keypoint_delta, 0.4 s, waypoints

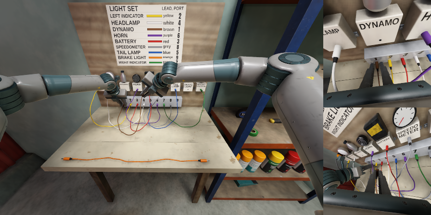R -106 262 591, -54 61 58, 75 67 -1, 10. L -282 386 697, 0 82 57, 100 0 -1, 22. Base. Camera 448, 0 51 86, 100 0 0

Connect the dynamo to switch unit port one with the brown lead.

R500500500507507500492494501 L500492486500500500500500500 B500500500
